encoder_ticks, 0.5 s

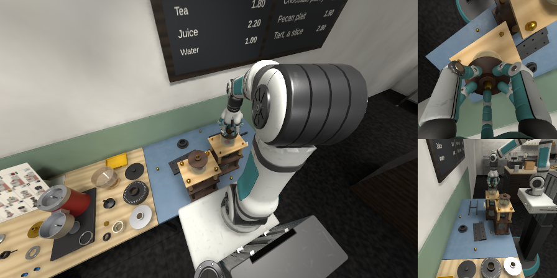R joints 24 -1 125 0 56 -29, 418 -160 406, 0 0 -100, 100 9 0, 43, tips 0 -30 146, 28 -9 146, 18 24 146, -17 23 146, -28 -9 145. Torso joints 852. Base. Head -25 52. Camera 9 154 972, 56 -26 -79, -42 -91 0
2324,2041,3469,2051,2682,1713,43,0,-30,146,28,-9,146,18,24,146,-17,23,146,-28,-9,145,852,0,0,2048,1764,2639

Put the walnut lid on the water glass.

2325,2032,3462,2051,2698,1713,38,0,-26,144,22,-7,143,15,21,143,-13,18,143,-24,-8,143,852,0,0,2048,1764,2639
